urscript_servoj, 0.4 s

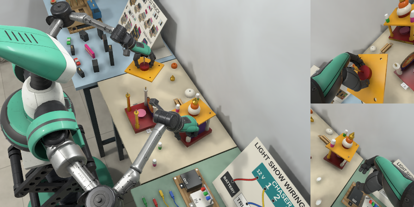R joints 101 80 -78 116 -100 69 -152, 506 -300 223, 0 0 -100, 98 18 -1, 31, tips 15 23 124, 23 70 126, 6 70 125, -10 40 66, -21 39 60. L joints 110 58 -92 119 69 -70 54, 517 151 199, 1 1 -100, -98 19 -1, 41, tips 16 -20 124, 24 -76 126, 6 -75 125, -10 -41 57, -22 -41 52. Torso joints 221. Base. Camera 126 -907 1265, 25 59 -77, 92 -39 0
servoj([1.7542, 1.3898, -1.3605, 2.0276, -1.7513, 1.2121, -2.6505]) # right
rq_move(172) # right
set_thumb([0.015, 0.023, 0.124]) # right
set_index([0.023, 0.070, 0.126]) # right
set_middle([0.006, 0.070, 0.125]) # right
set_ring([-0.010, 0.040, 0.066]) # right
set_little([-0.021, 0.039, 0.060]) # right
servoj([1.9154, 1.0195, -1.6127, 2.0717, 1.2009, -1.2202, 0.9344]) # left
rq_move(146) # left
set_thumb([0.016, -0.020, 0.124]) # left
set_index([0.024, -0.076, 0.126]) # left
set_middle([0.006, -0.075, 0.125]) # left
set_ring([-0.010, -0.041, 0.057]) # left
set_little([-0.022, -0.041, 0.052]) # left
set_torso([0.221])
set_base([0.000, 0.000, 0.0000])

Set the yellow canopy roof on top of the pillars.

servoj([1.7562, 1.3913, -1.3590, 2.0289, -1.7494, 1.2134, -2.6508]) # right
set_thumb([0.015, 0.024, 0.124]) # right
set_little([-0.021, 0.039, 0.059]) # right
servoj([1.8816, 0.8946, -1.5693, 2.1315, 1.3003, -1.1135, 0.7269]) # left
rq_move(185) # left
set_thumb([0.017, -0.037, 0.121]) # left
set_index([0.023, -0.069, 0.124]) # left
set_middle([0.006, -0.067, 0.124]) # left
set_ring([-0.010, -0.043, 0.056]) # left
set_little([-0.022, -0.042, 0.051]) # left
set_torso([0.220])
set_base([0.000, 0.000, 0.0002])
